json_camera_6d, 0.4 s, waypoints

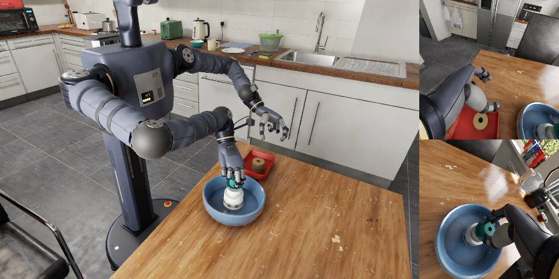R 86 140 861, 0 85 53, 31 50 -81, 23, tips 15 27 124, 25 65 125, 7 65 125, -10 43 56, -22 42 51. L 250 -9 990, -5 97 -23, -100 -4 5, 59, tips 15 -10 125, 24 -84 126, 6 -84 125, -10 -41 66, -22 -40 59. Base. Camera 689, 0 -85 -52
{"right": {"position": [0.086, 0.140, 0.861], "rotation": [0.952, -0.162, 0.260, 0.306, 0.503, -0.808], "gripper": 0.023, "thumb": [0.015, 0.027, 0.124], "index": [0.025, 0.065, 0.125], "middle": [0.007, 0.065, 0.125], "ring": [-0.010, 0.043, 0.056], "little": [-0.022, 0.042, 0.051]}, "left": {"position": [0.250, -0.009, 0.990], "rotation": [-0.039, -0.233, -0.972, -0.998, -0.036, 0.048], "gripper": 0.059, "thumb": [0.015, -0.010, 0.125], "index": [0.024, -0.084, 0.126], "middle": [0.006, -0.084, 0.125], "ring": [-0.010, -0.041, 0.066], "little": [-0.022, -0.040, 0.059]}, "base": [0.000, 0.000, 0.000]}

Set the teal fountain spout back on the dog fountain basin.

{"right": {"position": [0.086, 0.140, 0.860], "rotation": [0.853, 0.274, -0.445, -0.523, 0.446, -0.726], "gripper": 0.008, "thumb": [0.018, 0.048, 0.118], "index": [0.023, 0.054, 0.123], "middle": [0.006, 0.056, 0.122], "ring": [-0.010, 0.043, 0.056], "little": [-0.022, 0.042, 0.051]}, "left": {"position": [0.250, -0.009, 0.990], "rotation": [-0.039, -0.233, -0.972, -0.998, -0.036, 0.048], "gripper": 0.059, "thumb": [0.015, -0.009, 0.125], "index": [0.024, -0.084, 0.126], "middle": [0.006, -0.085, 0.125], "ring": [-0.010, -0.041, 0.066], "little": [-0.021, -0.040, 0.059]}, "base": [0.000, 0.000, 0.000]}
